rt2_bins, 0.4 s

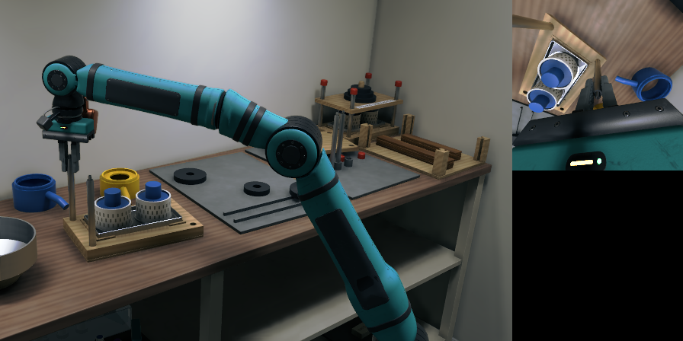R 520 714 175, 0 0 -100, 52 85 0, 15. Base. Camera -971 903 749, 85 -39 -36, -40 -92 6

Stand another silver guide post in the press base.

0 128 128 128 128 128 128 177 128 128 128
